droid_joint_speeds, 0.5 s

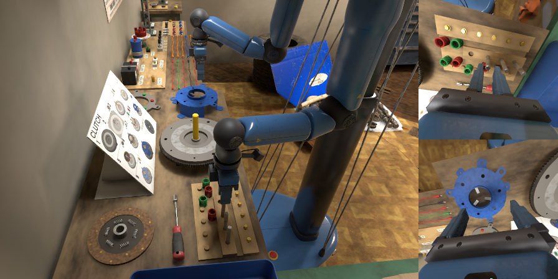R joints 22 -1 114 0 -113 -22, 394 -342 200, 0 0 -100, 0 100 0, 94. L joints 15 -8 107 0 -98 -13, 373 293 118, 0 0 -100, -3 100 0, 24. Torso joints 832. Base. Camera 478 809 742, -9 -78 -63, -99 10 1

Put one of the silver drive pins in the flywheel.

[0.00, 0.00, 0.00, 0.00, 0.00, 0.00, 0.00, 0.00, 0.00, -0.14, 0.00, 0.14, 0.00, 0.75, 0.000, 0.000, 0.000, 0.000]
